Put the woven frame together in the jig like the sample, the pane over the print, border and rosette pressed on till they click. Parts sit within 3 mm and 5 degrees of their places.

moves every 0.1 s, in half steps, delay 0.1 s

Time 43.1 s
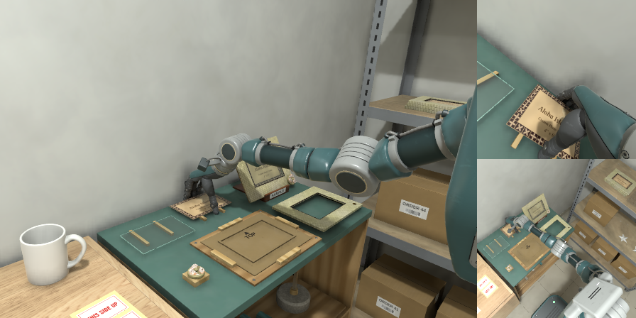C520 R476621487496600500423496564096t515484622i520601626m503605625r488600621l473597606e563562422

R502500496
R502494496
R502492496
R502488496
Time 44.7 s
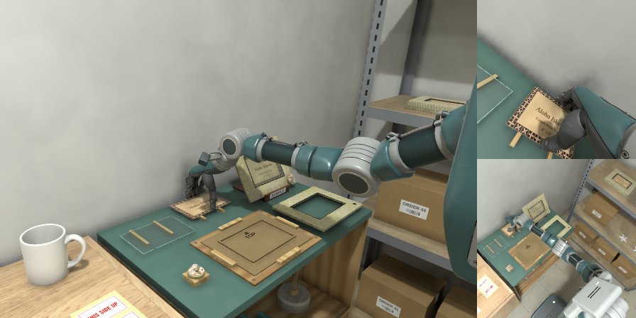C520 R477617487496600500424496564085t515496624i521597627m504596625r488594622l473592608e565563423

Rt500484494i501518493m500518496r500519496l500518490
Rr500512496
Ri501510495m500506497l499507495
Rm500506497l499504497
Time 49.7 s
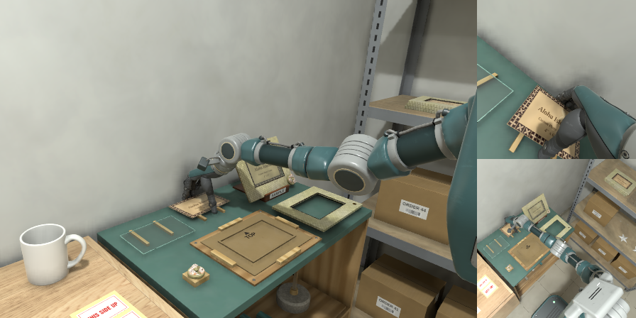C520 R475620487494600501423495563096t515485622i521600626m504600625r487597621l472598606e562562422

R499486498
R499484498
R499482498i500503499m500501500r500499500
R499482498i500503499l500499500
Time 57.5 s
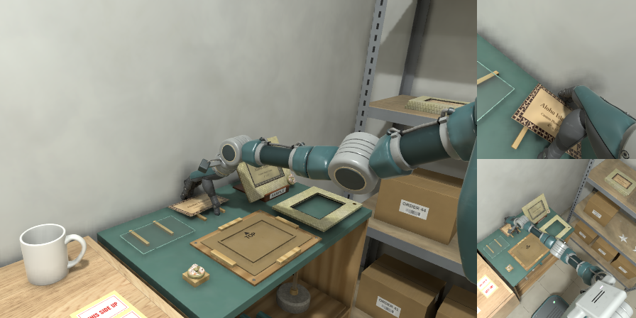C520 R476621487494600501423495564096t515479619i521612621m503608623r488612618l472610598e560561421

R487506510r499506498
R486498508r499506497
R486494508t500507503i500489504m500508499r500498502l500491506
Rt500506503m501501501r500497502
Rt500506503m501500501r500497502
Rt500504502i500498500m501500500r500497501l500496502
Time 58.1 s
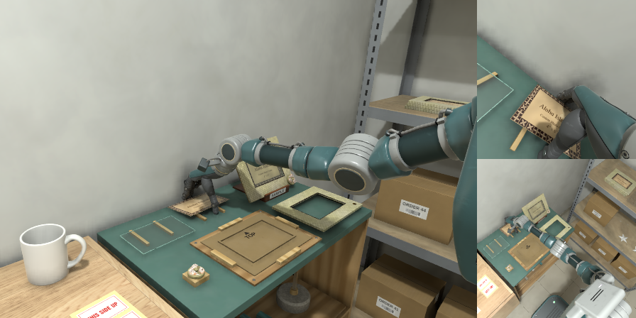C520 R475620487494600502424494564096t515484621i521599626m504600626r488606621l472602603e561562422

Rt500504502m500497499r500495500l500496502
Rt500505502i501502499m500497499
Rt500505502i501504498m500497499r499496500l500502499
R497504499t500505501m500496499r499496500l500502499
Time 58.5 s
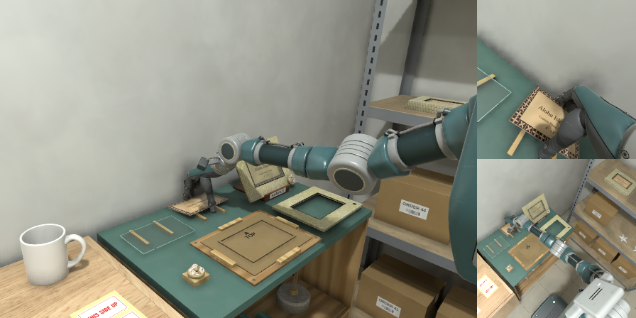C520 R475620488493600502423493564091t515487623i521595627m504592626r488600622l472598605e561561422

Ri500506498m500495499r500496500l500499501
Rt500499500i500509498m500495500r500496500l500501499
Rm500495500r500496500l500499500
Rm500495500r500496500l500497502
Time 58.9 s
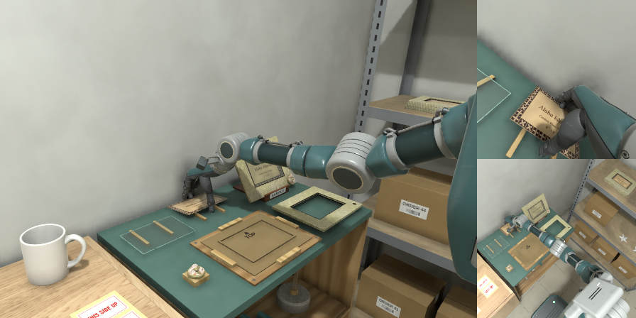C520 R474619488493600502423494564088t515488623i521599626m504584625r487595622l472598606e561561422

Rm500495500r500495500l500494502
Rm501495500r500495500l500495502
Rm501495500r500495500
Rt500501500m500495500r500495500l500494501
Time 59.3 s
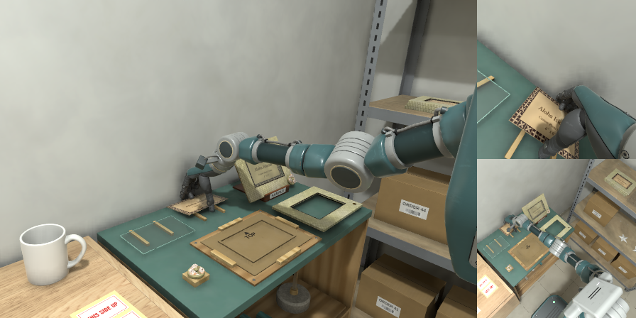C520 R474619488494600501423494563089t515487623i521602626m504580625r487589622l472592608e560560422

Rm500495500r500495500l500493501
Rm500495500r500495500l500494500
Rt500500501m500495500r500495500l500495500
Rr500495500l500495500
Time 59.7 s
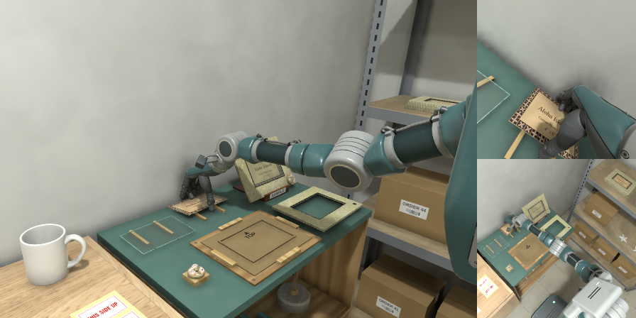C520 R474619488494600501423495563087t515487622i521601626m504577625r487583622l472585609e560560422

Rm500495500r500495500l500494500
Rr500495500l500495500
Rm500496500r500495500l500495500
Rt500498499m500496500r500495500l500495500
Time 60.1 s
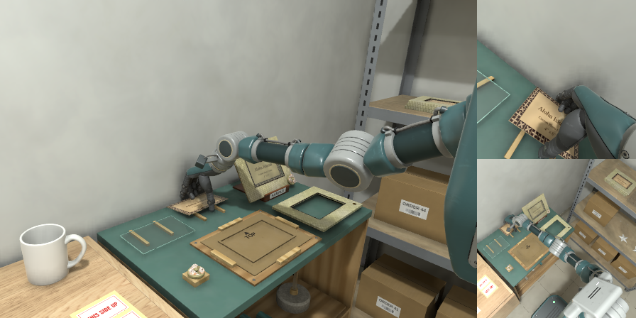C520 R474619488494600501423495563086t515487622i521601626m504574625r488576622l472577609e560560422

Rt500498500m500496501r500495500l500495500
Rr500495500l500495500
Rm500496500r500495500l500495500
Rm500495500r500495500l500495500
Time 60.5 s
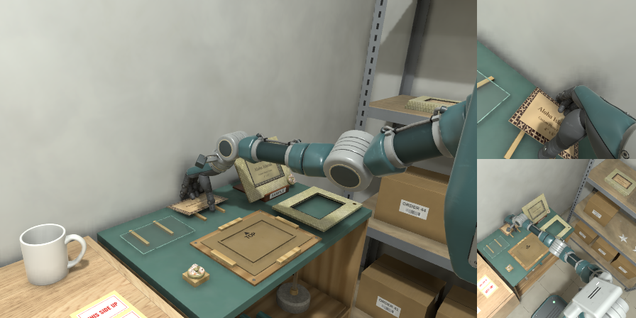C520 R474619488494600501423495563087t515485622i521601626m504573625r488569622l472570609e560560422

Rm500495500r500495500l500495500
Rm500495500r500494500l500495500
Rm500495500r500494500l500495500
Rr500494500l500495500
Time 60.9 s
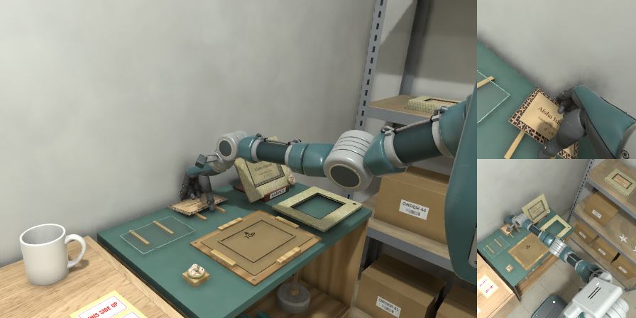C520 R474619488494600501423495563085t515485622i521601626m504570625r488562622l472564609e560560422

Rm500496500r500494500l501495500
Rm500496500r500494500l501495500
Rr500494500l500495500
Rr500495500l500495500
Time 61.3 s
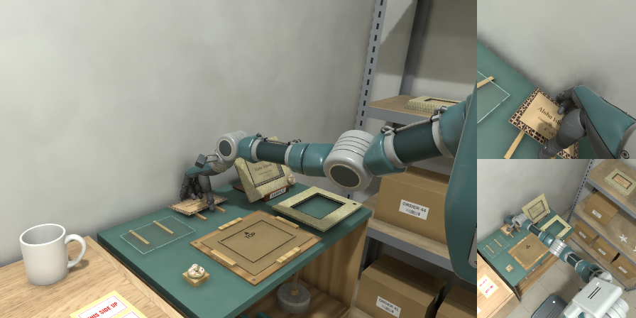C520 R474619489494600501423495563084t515485622i521601626m504568625r487555622l473557609e560560422

Rm500496500
Rm500496500
Rm500496500
Rm500496500
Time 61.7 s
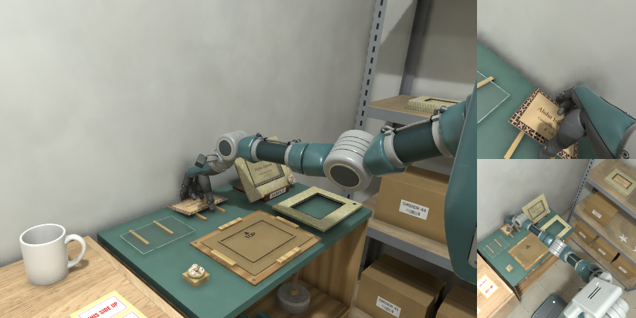C520 R474619489494600501423495563083t515485622i521601626m504565625r487551622l473553609e560560422

hold
Rm500496501
hold
Rm500496501
Rm500495500
hold
Rm501494500
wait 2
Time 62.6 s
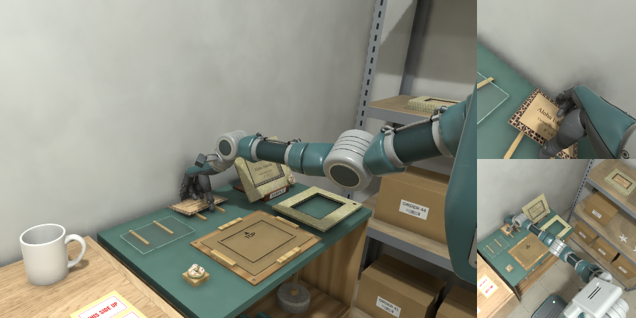C520 R474618489494600501423494563081t515485622i521600626m503562626r487551622l473553609e560560422

Rm500494500
Rm500495500
Rm500495500
Rm500495500
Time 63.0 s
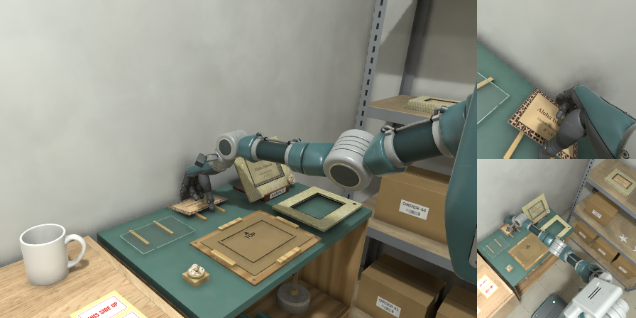C520 R474618489494600501423495563078t515485622i521600626m504556625r487551622l473553609e560559422

hold
Rm500496501
Rt500503501m500503501r500509500l499509501
Rt500501500i500505498m499517504r499518502l495518502
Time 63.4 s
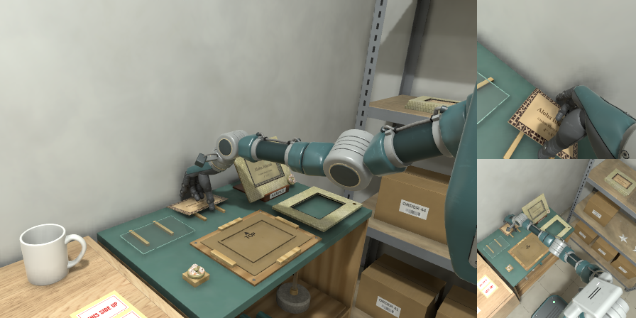C520 R474618489494600501423495563076t515485622i521600626m504552624r487551622l473553609e560559422

Rt500497498i500510496m499538504r499539502l496538498
Rt500494496i500513494m500556500r500547497l498544490
Rm500550497r501542493l503532489
Ri500514492m501534492l503515492
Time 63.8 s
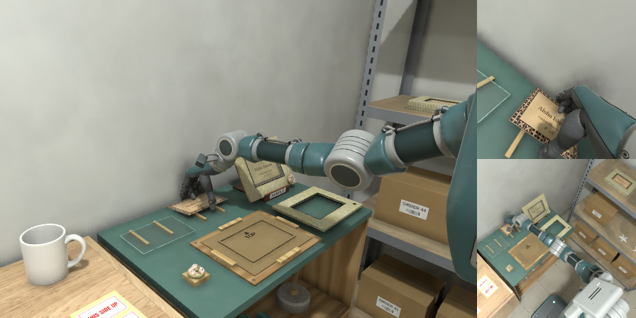C520 R475619488495600500423496563096t515482620i521605624m504590626r487598623l468599605e561560422

Ri500513492m501529491l503509494
Rt500499500i500508493m500527490r500510496
Rm500527489r500509496l501503498
Rm499527489r499509496
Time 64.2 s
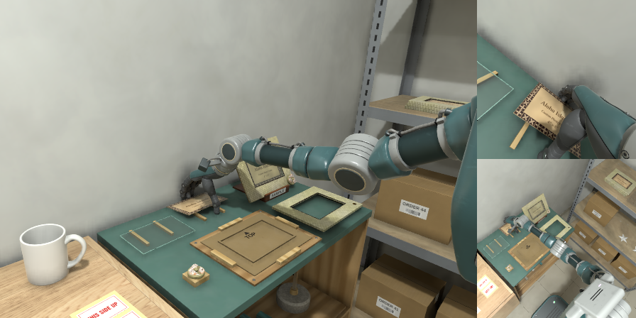C520 R476621487495600501423495564096t515480619i521614618m505606623r488611619l472611597e562562422

R488492507i500504498m499528488
R486484508i500503499m498528488r499508496
R486472508i500502500m498529487
R486462508i500502501m498529487
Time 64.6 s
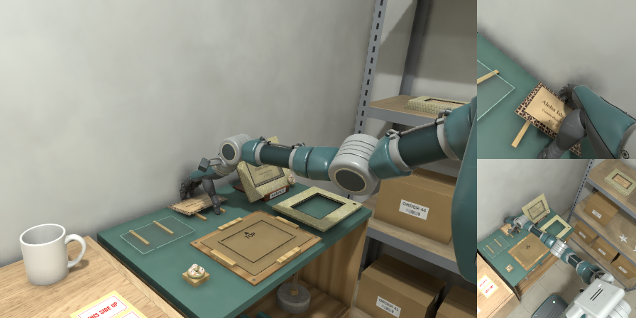C520 R477621487496600500423497564096t515480619i521616617m505609622r488613618l472611597e562562422

R485454509i500501501m498530486
R484456508i500500501r499508497
R482462509i500499501m498531485
Ri500498501m498531484
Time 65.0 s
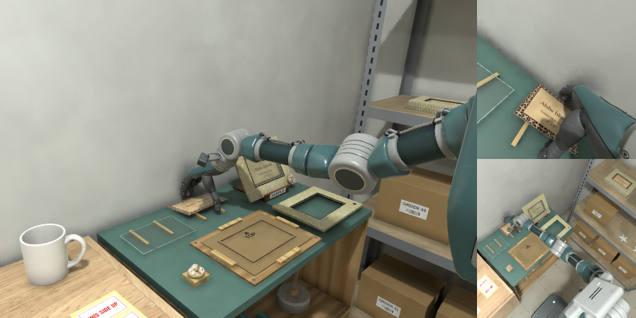C520 R477618486497600498423499564096t515480619i521616618m504610623r487615618l472611597e562561422

Ri500497501m498531484r499507496
hold
Rr500507496
Rm499532484
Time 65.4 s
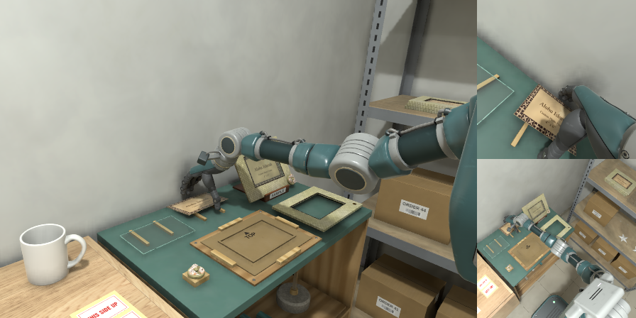C520 R477617486497600498423499564096t515480619i521613620m504610623r487614617l472611597e562561422

R489478505503500501500
R498476492500500500500
R509472476498502497500r500505497
R521470461494504494500m499526485r500502499
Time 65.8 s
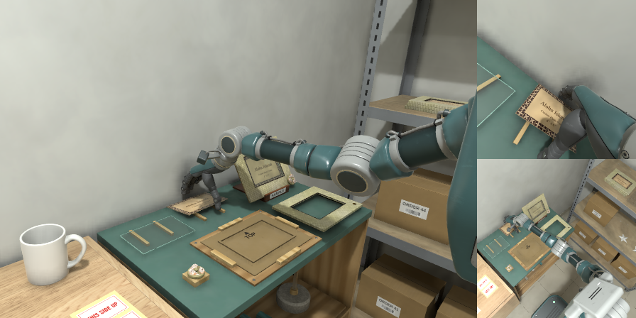C520 R478616484499600497424501565096t515480619i521613620m503623619r487621614l472611597e565564422

R529472452492504491500m500518488r500495502
R536482448491506489500m500506494r500494503
R532492457492504491500m501484509
R521500473m501477513
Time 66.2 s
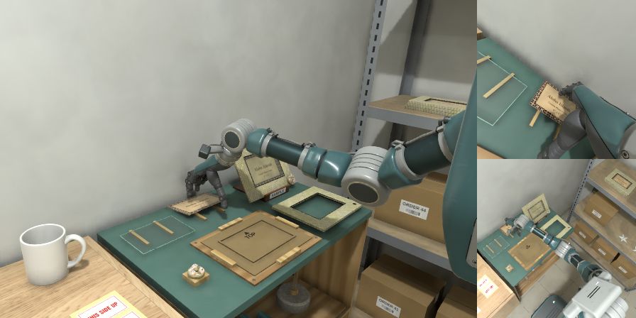C520 R484612475504600492427509568096t515480619i521613620m503635610r487615617l472611597e572569422

R508508486498500497500t502500500m501481510
R503516493m501489504
R503516493t501500500m500495502
R508512490
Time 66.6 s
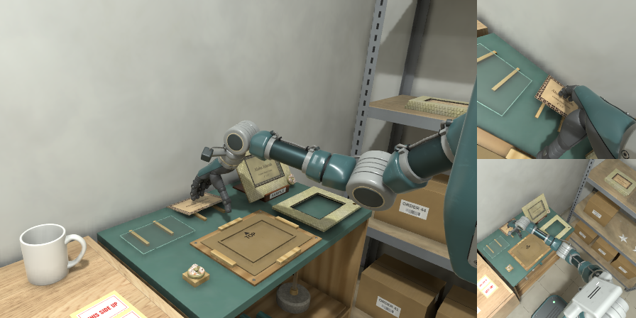C520 R485614474506599491427511568096t517480619i521613620m504615621r487615617l472611597e573570421

R514504484t498500500
R519500481
R521500478
R520500476
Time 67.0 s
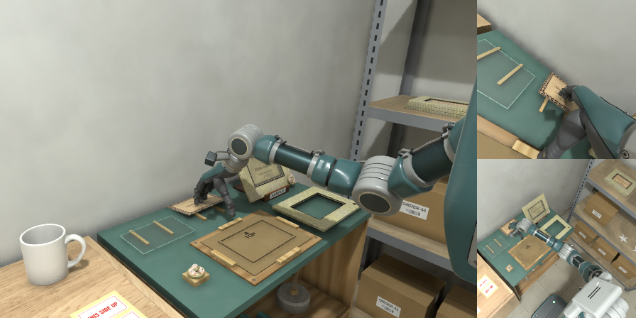C520 R489615471506599491427510568096t515480619i521613620m504614621r487615617l472611597e578573420

R520500476
R520498479
R519494481
R512482485
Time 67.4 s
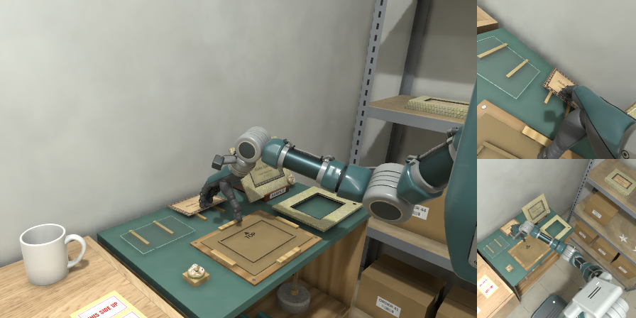C520 R492615467506599491427510568096t515480619i521613620m504614621r487615617l472611597e582575419

R500480500501500502500
R484482519503498505500
R471490534507496507500
R462496542508496509500
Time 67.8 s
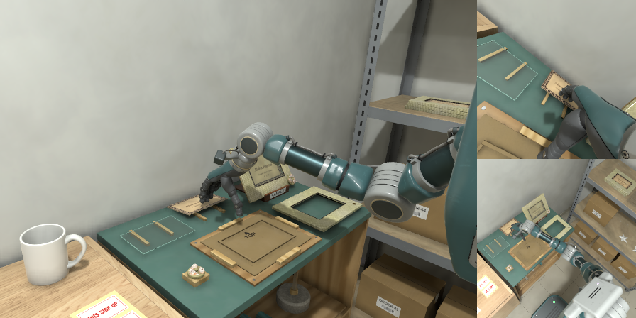C520 R490612470503600493426507567096t515480619i521613620m504614621r487615617l472611597e581574420

R460498546509496511500
R459498548511496510500
R463500544511496510500
R470500535508496509500
